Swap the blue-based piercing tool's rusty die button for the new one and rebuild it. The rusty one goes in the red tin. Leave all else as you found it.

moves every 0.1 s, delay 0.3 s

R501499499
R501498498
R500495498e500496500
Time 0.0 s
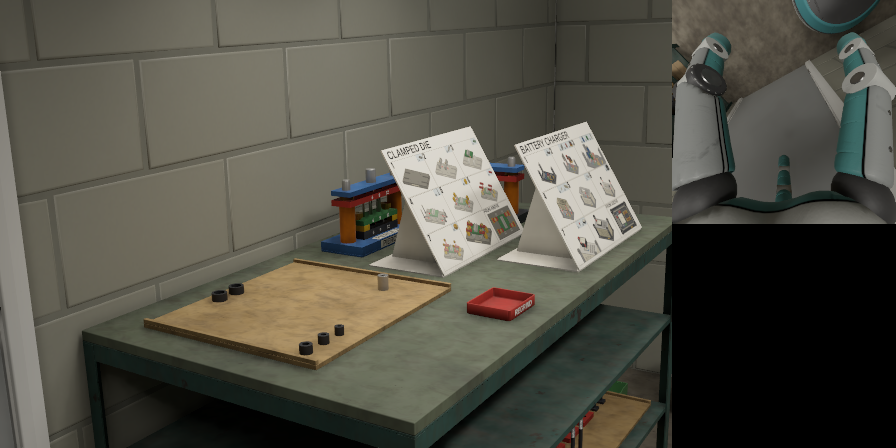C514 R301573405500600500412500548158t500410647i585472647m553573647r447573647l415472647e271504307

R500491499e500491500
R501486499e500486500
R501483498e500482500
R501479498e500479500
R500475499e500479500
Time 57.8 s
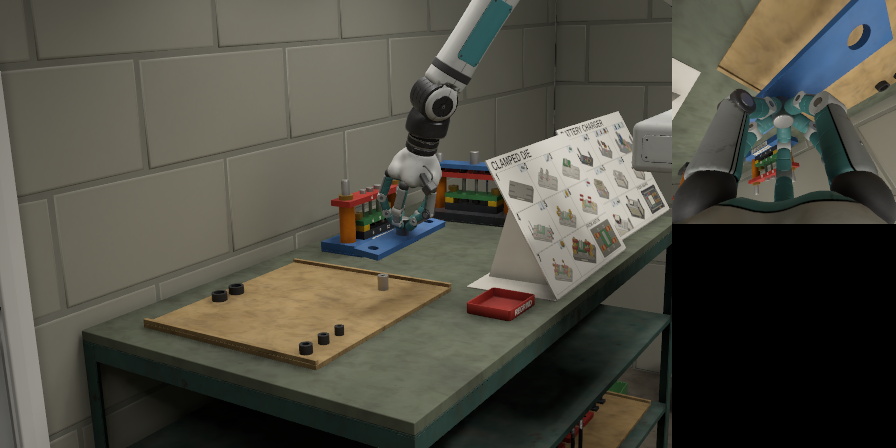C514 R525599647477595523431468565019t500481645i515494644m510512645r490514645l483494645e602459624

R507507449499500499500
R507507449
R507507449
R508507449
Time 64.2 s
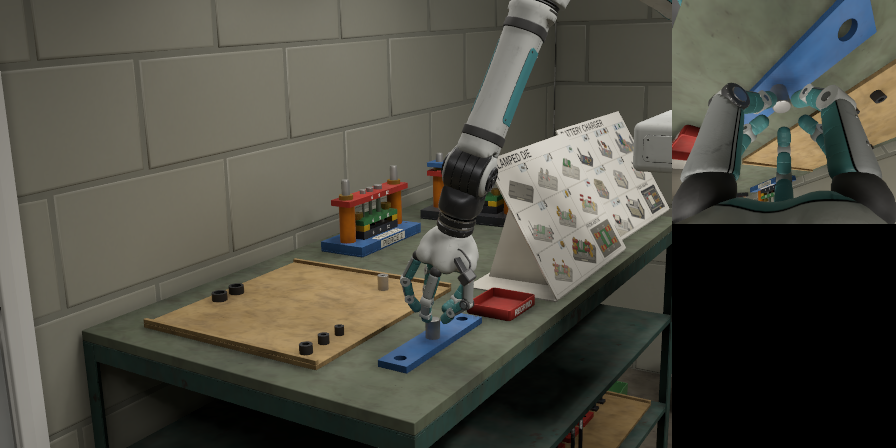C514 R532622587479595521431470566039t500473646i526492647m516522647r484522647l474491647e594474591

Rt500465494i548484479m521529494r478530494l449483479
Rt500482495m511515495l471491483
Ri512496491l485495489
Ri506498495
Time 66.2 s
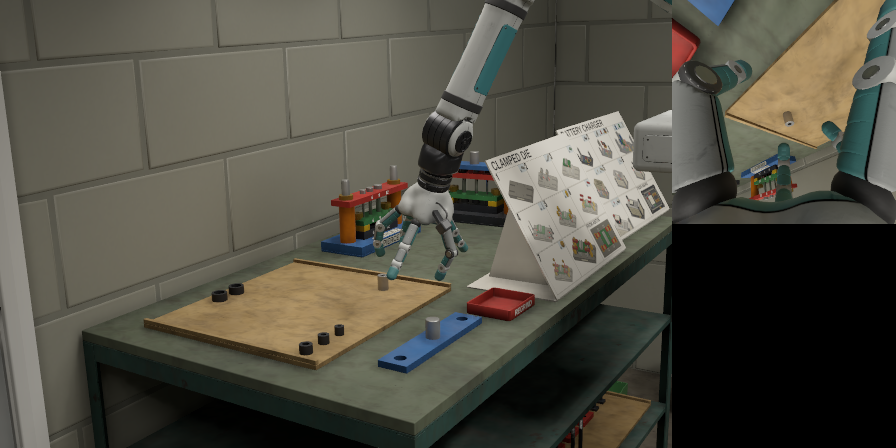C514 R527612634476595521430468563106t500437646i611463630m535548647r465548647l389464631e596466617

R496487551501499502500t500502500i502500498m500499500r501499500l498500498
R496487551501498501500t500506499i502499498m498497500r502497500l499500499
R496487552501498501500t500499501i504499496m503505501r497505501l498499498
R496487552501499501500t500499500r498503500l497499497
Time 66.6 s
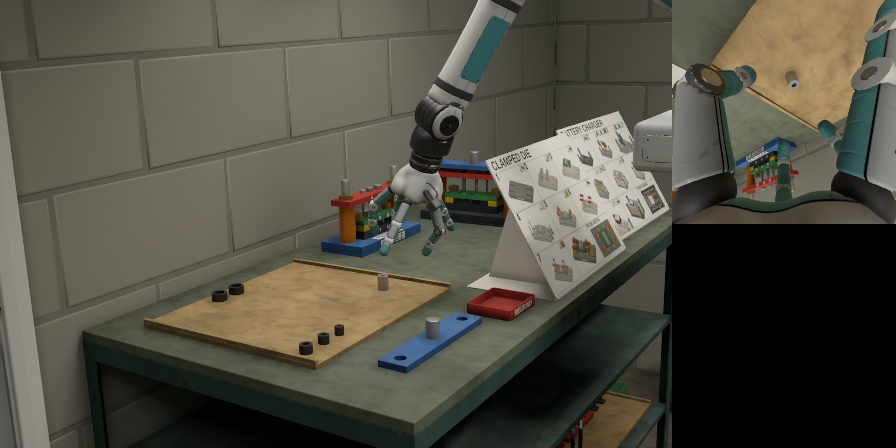C514 R524607657473594523429465561090t500444647i610464632m530541646r470541646l389464631e599464629

R496487552502499502500i503499497m502503500
R496487551502498502500
R496487552
R496487552501499501500
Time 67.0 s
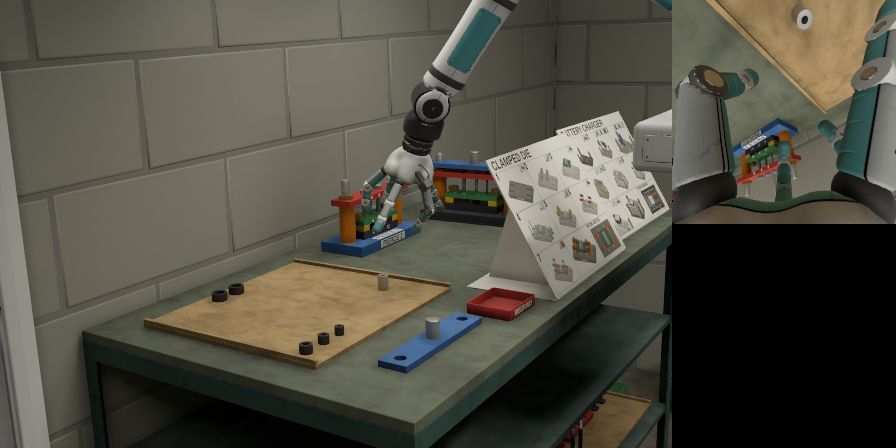C514 R522601679472593523428464559095t500444647i611464631m532545647r468544647l389464631e601465640

R496488552502498501500
R497487552502498502500
R497487551
R497487551501499501500
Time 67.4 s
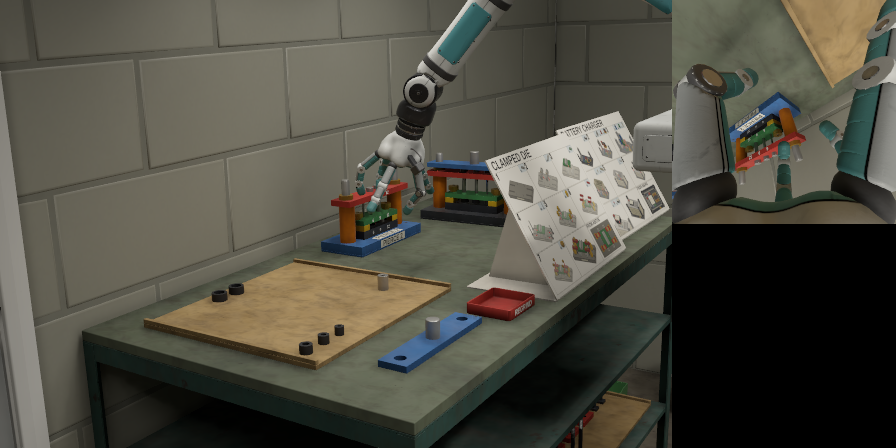C514 R519596702469592524428461557096t500444646i612464630m533545647r467545647l389464631e603468650

R496488551501499501500
R496487552501499502500
R496487552502499502500
R496488552502499501500
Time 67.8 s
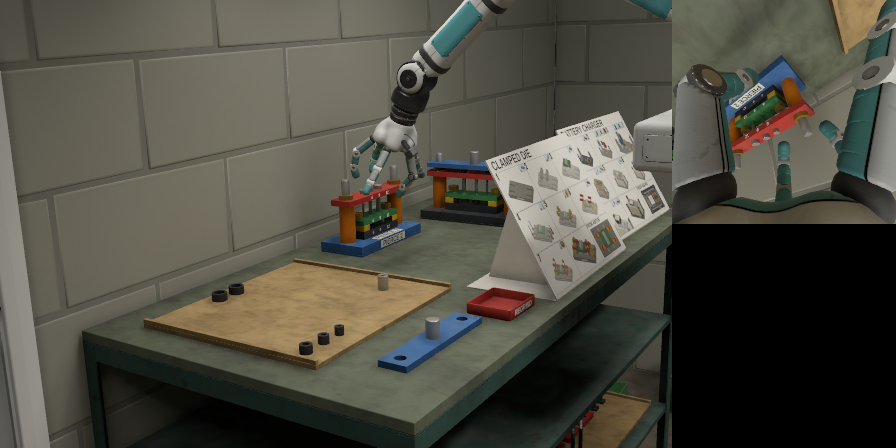C514 R517591725467591524427459555096t500444646i612464630m533545647r467545647l389464631e605473659

R496490550501499501500
R497495547
R498508535501499501500
R499519521
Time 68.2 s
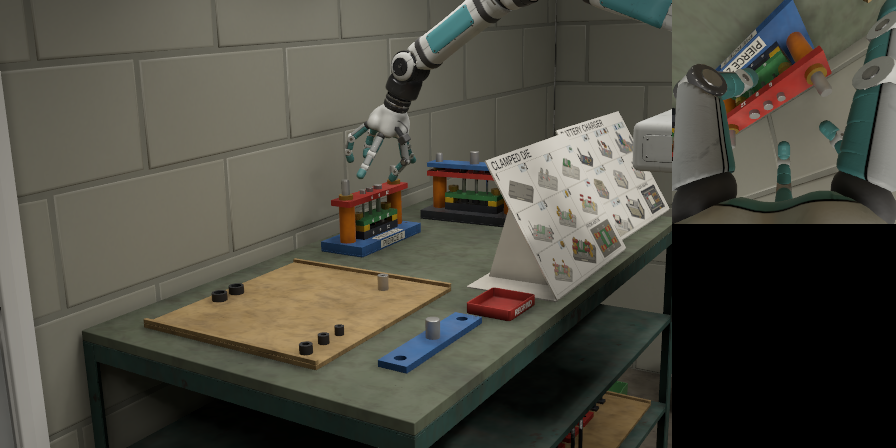C514 R514586747466591525427458553096t500444646i612464630m533545647r467545647l389464631e605484669

R500520510
R501515503
R501508499
hold
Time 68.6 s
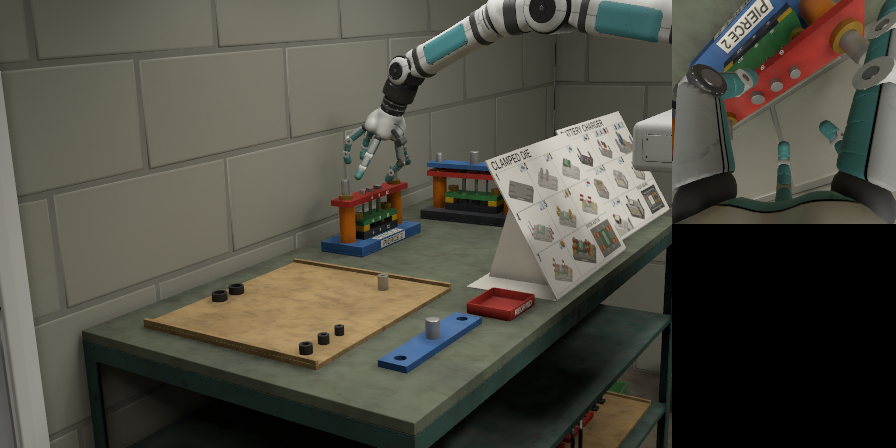C514 R513592761465590525426457552096t500444646i612464630m533545647r467545647l389464631e604501676

hold
hold
hold
hold
R501499499
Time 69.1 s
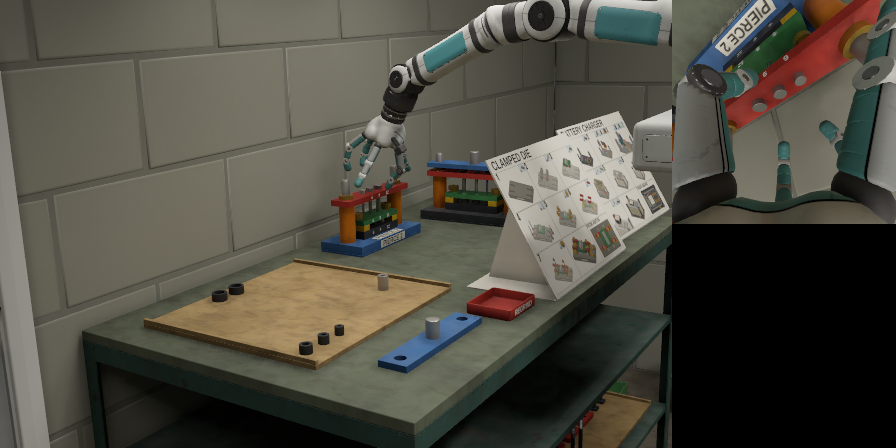C514 R513595761465590525426457552096t500444646i612464630m533545647r467545647l389464631e604505677

R501499498
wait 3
R502505500
R502512501
R502518500
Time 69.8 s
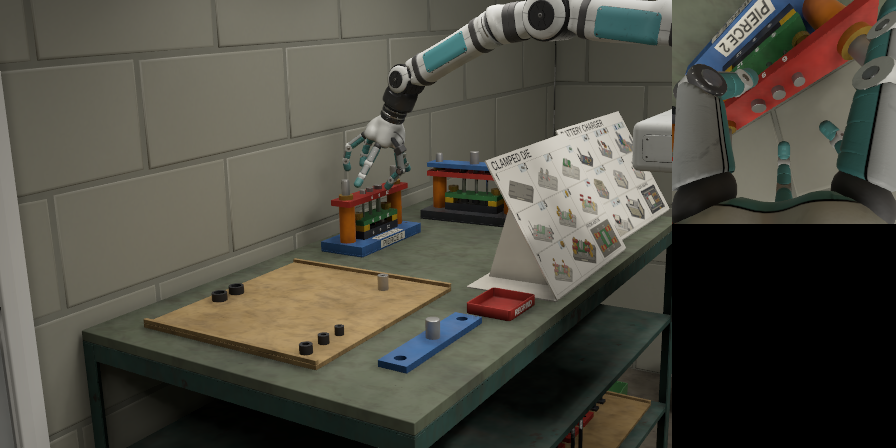C514 R513595761465590525426456552096t500444646i612464630m533545647r467545647l389464631e604504677

R501519500
R501520499
R501519499
R501516499
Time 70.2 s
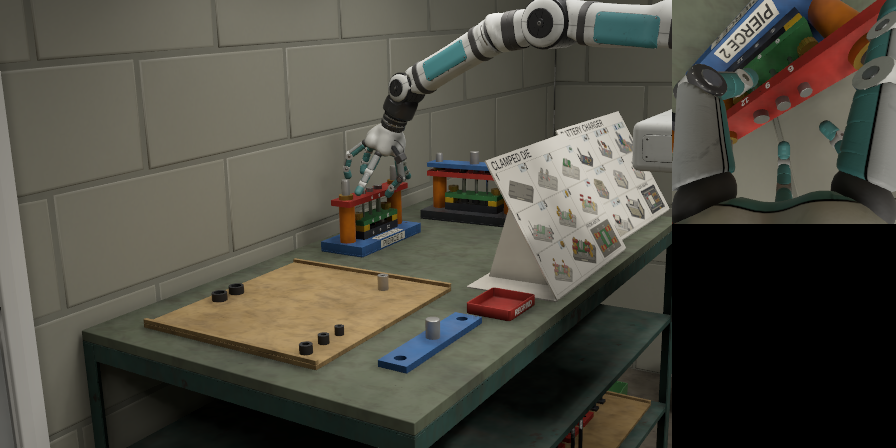C514 R513601761465590525426457552096t500444646i612464630m533545647r467545647l389464631e603508678

R502512500
R502505500
R502501499500501501500
hold
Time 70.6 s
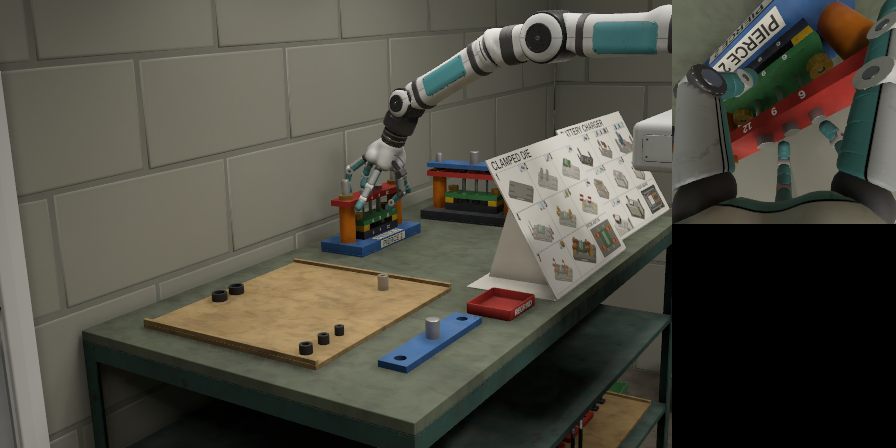C514 R513609761465590525426457552096t500444646i612464630m533545647r467545647l389464631e603515678

R501498499500500500500
hold
hold
R502499499t500502500i501500499m499499500r501499500l499499498
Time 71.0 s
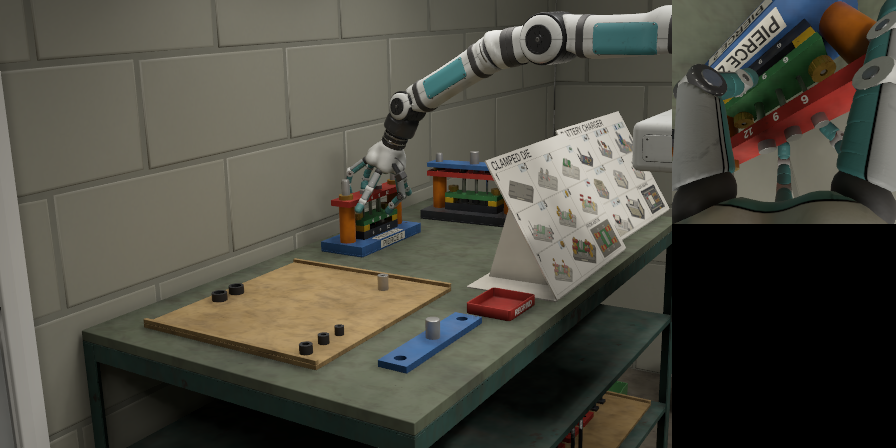C514 R513610761464590525427456552096t500444646i612464630m533545647r467545647l389464631e603516678

Rt500505500m497496500r503496500
R503499498t500509500m495493500r505493500
Rt500510500i502499498m494491500r506491500l497499497
Rt500511500m493490500r507491500
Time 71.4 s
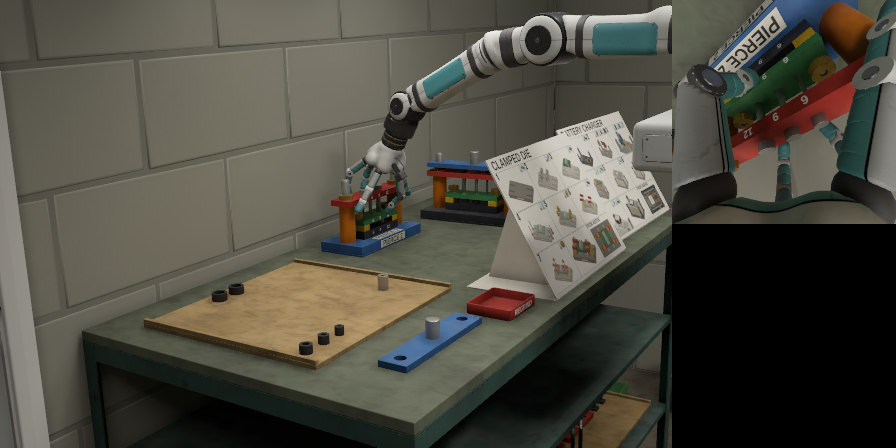C514 R513610761464590525427456552095t500445646i611464631m532545647r468545647l390464631e603516678

R502499499t500511500m493490500r507490500
R503499498t500511500m501501500r499501500
Rt500505500m499498499r500498499
R504499498t500503498i499500500m496494498r504494498l498500498
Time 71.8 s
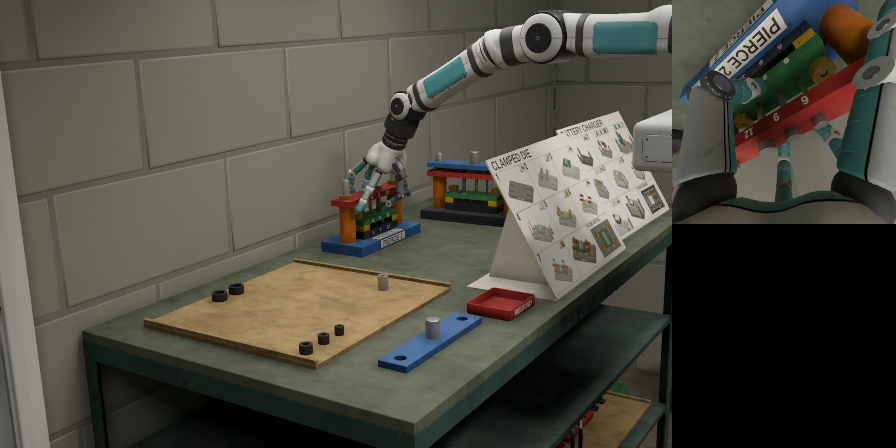C514 R513610761464590525427456552073t500457647i612464630m526537647r474537647l391464632e603515678

Rt500510495i497501503m490485495r510485495l500501500
R503499498t500519491i495502505m486479492r514479492l503501503
R504499497t500518491i494502505m487480491r513480491l505501504
R507500495t500514494i494502505m488480492r512481492l505502504
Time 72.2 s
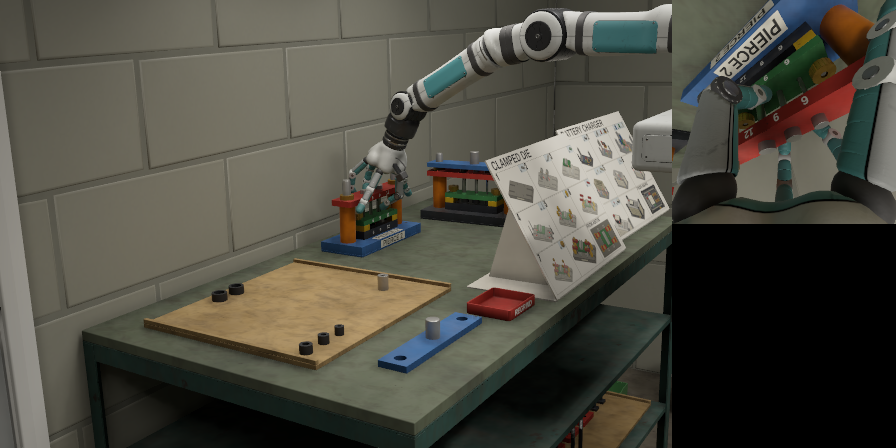C514 R513610761464590525427456552065t500466645i610464631m525536647r475536647l391464633e603514678

R511499492t500510496i494503505m489480491r511480491l505503504
R514498490i495502504m489479491r511479491l505503504
R516498489t500509496i496502503m489478491r511478491l505502503
R519498487499500498500m489477490l505501503
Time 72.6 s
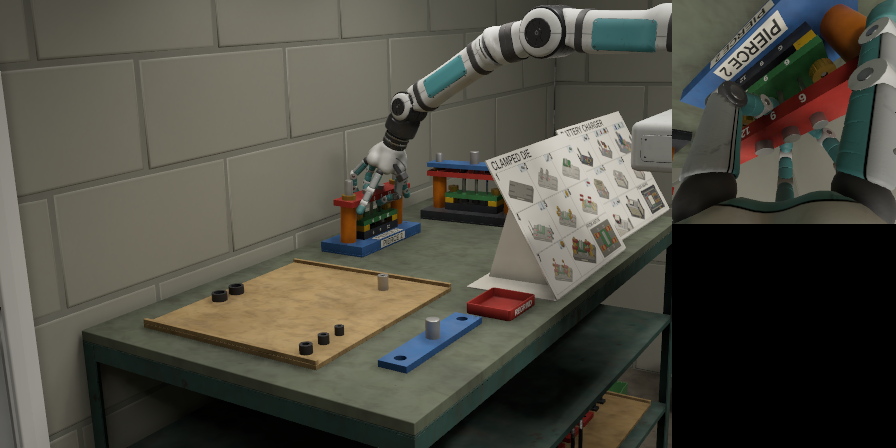C514 R514610760464590526427455552047t500479640i605465636m519531646r481532645l396465637e603512678

R521498486498500498500l504501503
R521498485t500506496i499500501m489472488r512472488l505502503
R522498484i498501501l503501502
R523498484499500499500i499500501l500500499
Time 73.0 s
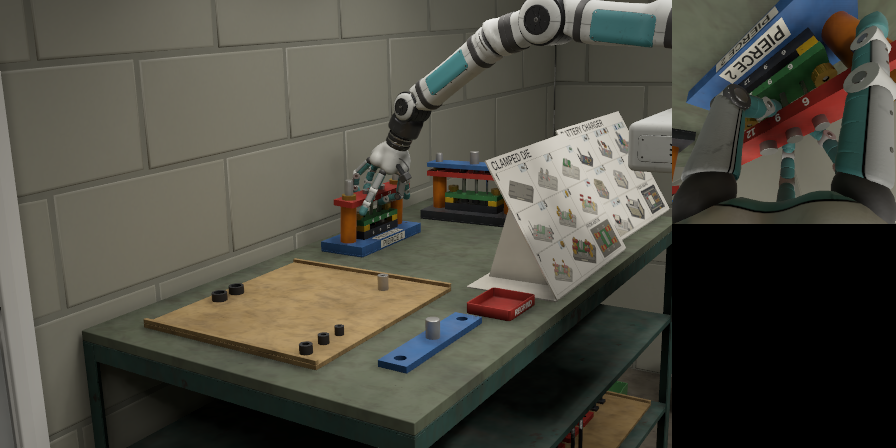C514 R515610759464590526427455552054t500482640i600468640m518540648r481540648l402468641e604506677

R523498485499500499500l500500499
R522498486499500499500i503499498l501500500
R521498486l505502502
R521498486499500499500l505502503
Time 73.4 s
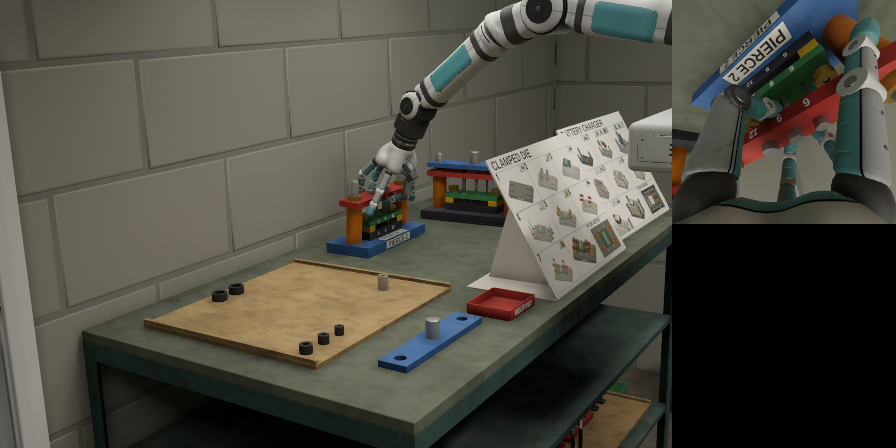C514 R519610756465590525426457552056t500483640i596469642m519541649r481542649l405469643e605500677

R521498486
R522498486499501499500
R522498486498501499500
R522498485l501500500
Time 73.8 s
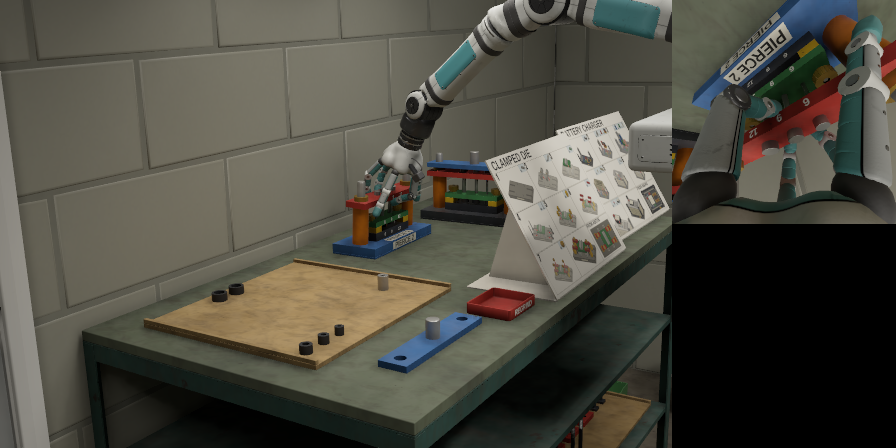C514 R523610753466591525426458552057t500482640i598468641m519541649r481542649l409471644e606496676

R522498485499500499500
R522498485499500498500
R522498485
R522498486
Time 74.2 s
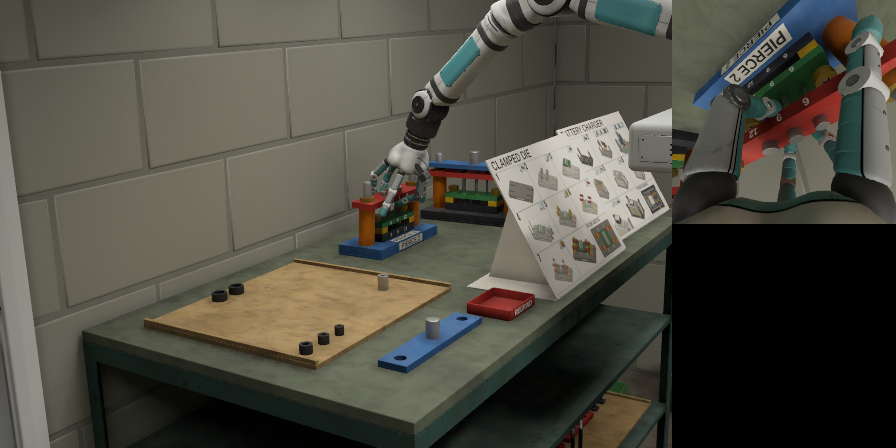C514 R527610751466591524426459553057t500482640i598468641m519541649r482542649l411471645e607492676

R522498486498500499500
R522498485
R522498485
R522498485499501498500
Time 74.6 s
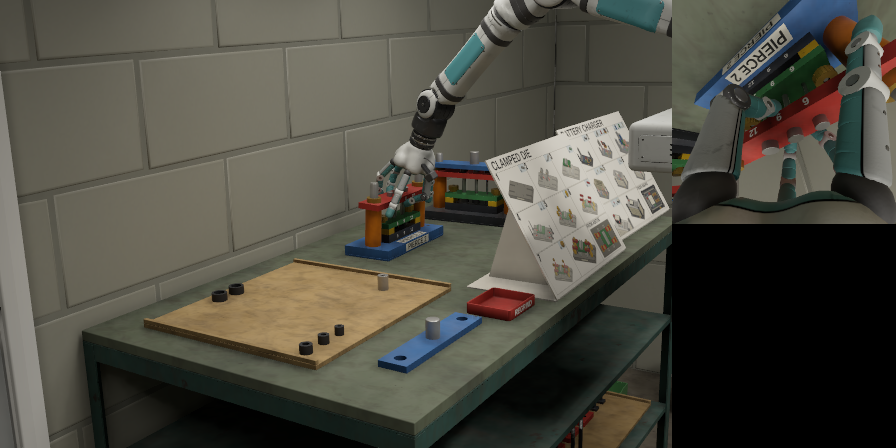C514 R530610748467592523425460553057t500482640i598468641m519541649r482542649l411471645e608488675

R522498485
R522498485498500499500t500507495
R522498485498500499500
R522498485498500498500
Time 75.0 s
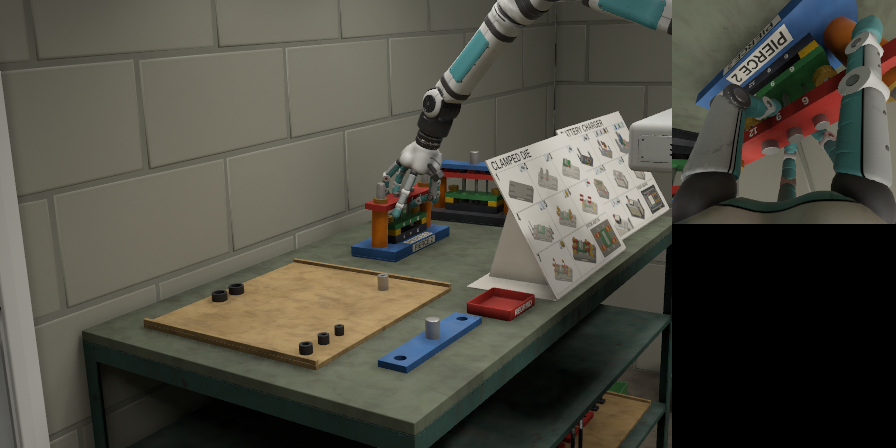C514 R534610746469592523425461553057t500481641i598468641m519541649r482542649l411471645e609485674

R522498484
R522498484
R522498484
R522498485
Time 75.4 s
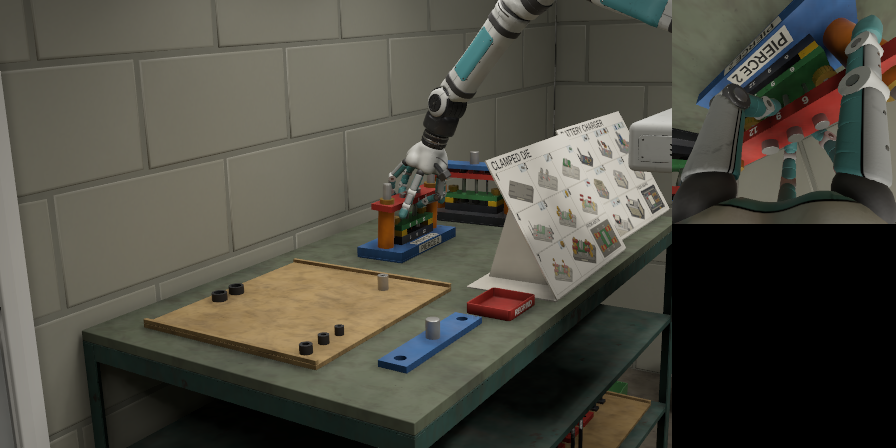C514 R538610743470593522424463554058t500481641i598468641m519541649r482542649l411471645e610482673

R522498485498500498500
R522498484
R522498484
R522498484
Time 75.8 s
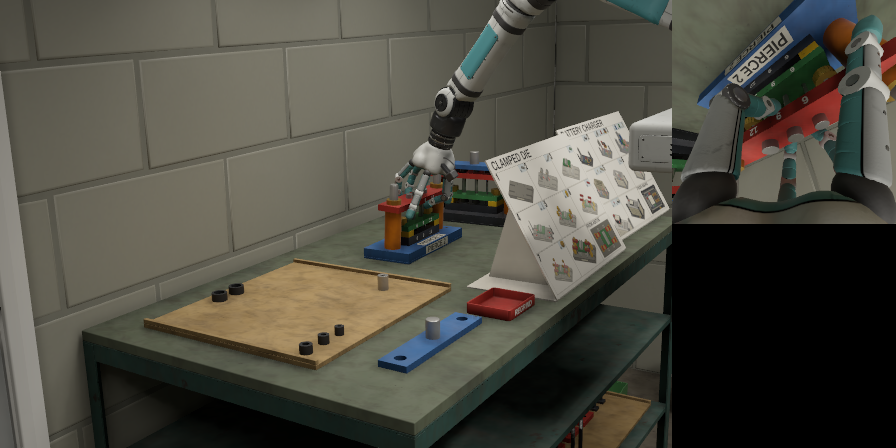C514 R541610741470593522424463554058t500481641i598468641m519541649r482542649l411471645e612479673

R522498484
R522498484
R521498485
R518498487
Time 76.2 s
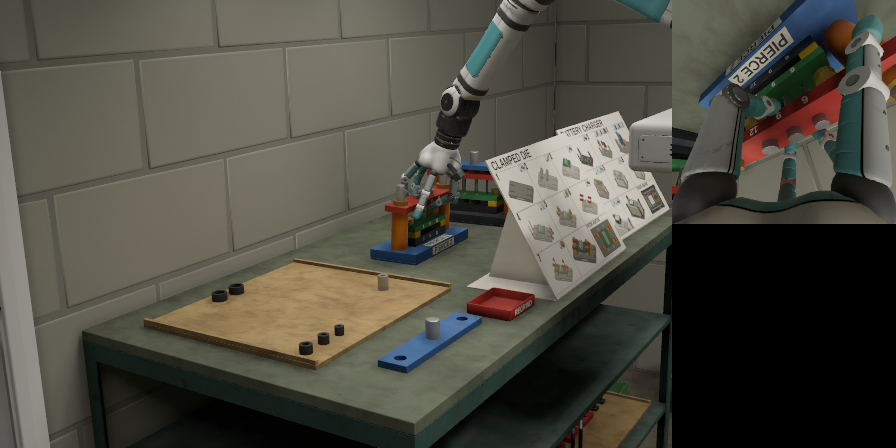C514 R545609738471593521424464554059t500480641i598468641m519542649r482542649l411471645e613477672

hold
hold
R511498492t500506496m490475492r512477492
R508498494t500502499i501500500m497491498r503491498
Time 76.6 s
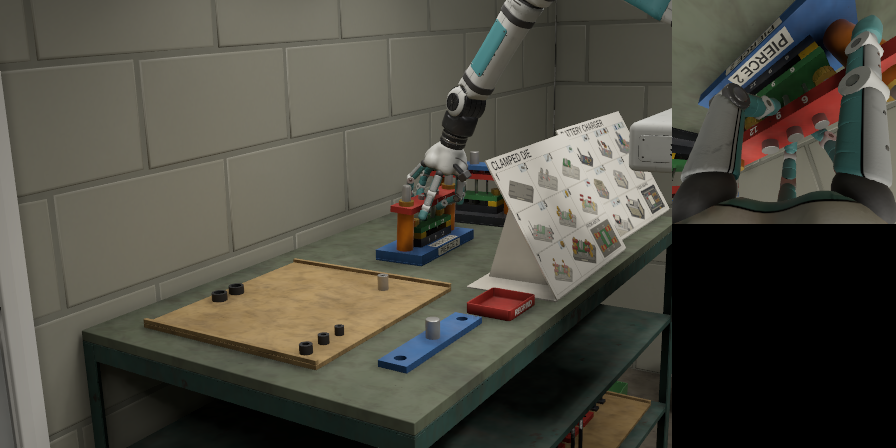C514 R547609736471593521424464554059t500480641i598468641m519541649r482542649l411471645e614475671

R506498495499501499500t500499500m500501500r499500500
R504498497r499500500
R500498500t500499500m500498500
R498499502t500498500i499500501m501497499r500496499
R497500503t500497500i500500501m502498499r498498499
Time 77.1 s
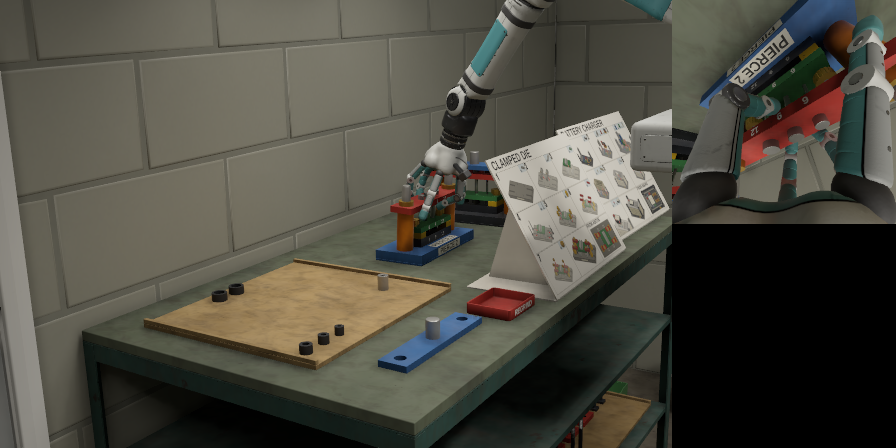C514 R548609736472594520424465554064t500480641i598468641m520545649r481546649l411471645e614475671

R498500502500500500500t500487503i504498497m505499499r496499499l492497496
R500499501t500481504i507498495m508498498r494499498l487496492
Rt500479504i511496491m508501498r492500498l485495490
Rt500482502m509503498r489502497l487496491
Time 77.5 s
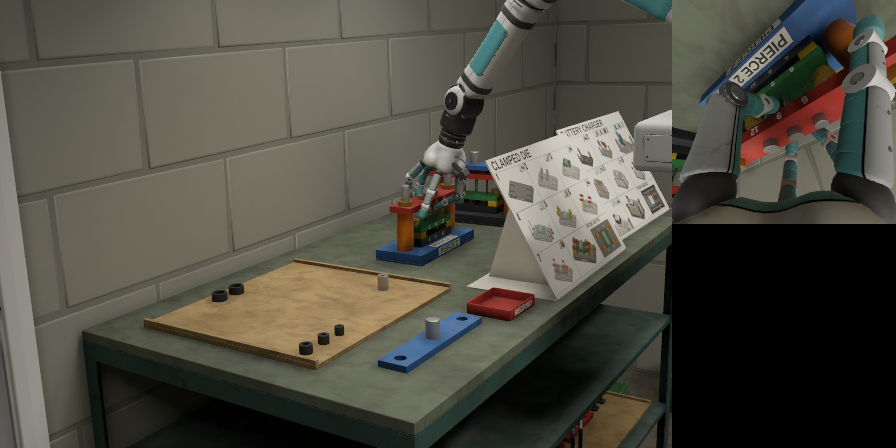C514 R547609736472594520424466555066t500477641i598468641m521545649r480547648l411471645e613477672

Rt500485502i505498495m511505499r487504498l491497494
Rt500490501i504499497m506503500r487502499l494498495
Ri504499496m501500500r493501500l495498496
Rm498498500r501499501
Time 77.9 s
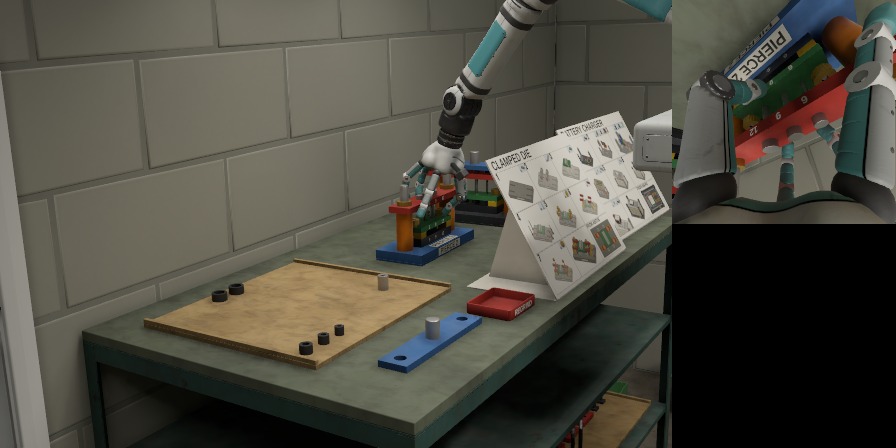C514 R547609737472594520424466555087t500454646i605465636m530546647r472547646l396466636e613477672

Rm497497500r505498501
Ri504499496r505497501l499500499
Rr504497501
R500499500t500502500i507498494m499499500r502499500
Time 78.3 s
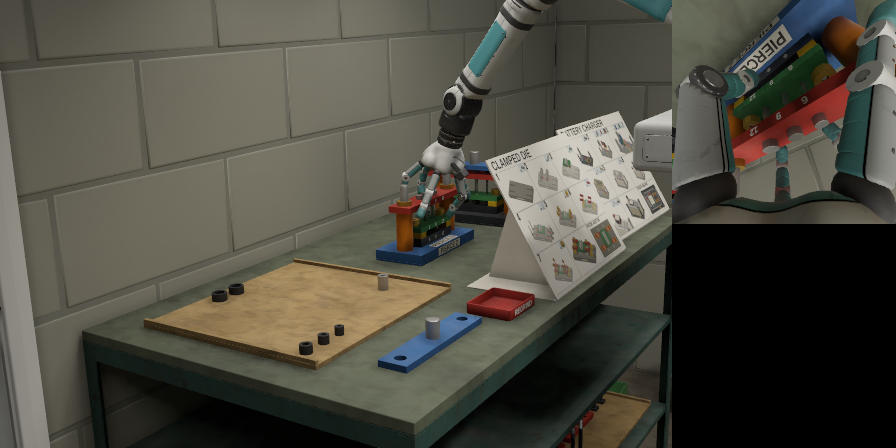C514 R547609737472594520424466555102t500445647i606465635m535548646r461549646l388463630e613477672

R499499500499499498500t500505500m497496500r501500500
R499499501497499496500r500501500
R498499502496500495500t500505500m497496500
R498499502496500495500t500504500m497496500
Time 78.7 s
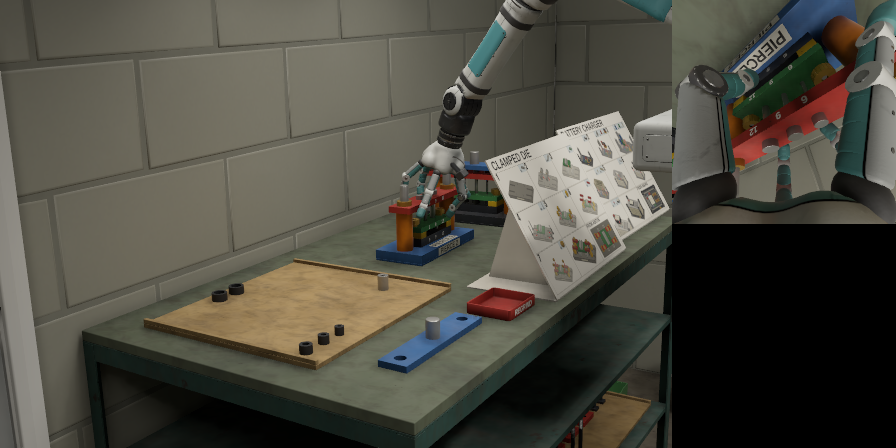C514 R546609737472594520424466555097t500445647i607465635m533546646r466547647l389464631e613477672

R498499502496499494500t500504499m498498500r502496500
R499499501496499494500t500512497i498501502m494492498r507489498l501500500
R499499501496499495500t500499500i500500499m499499500r501498500l498499498
R499499502496499495500t500497501i500500499r501498501
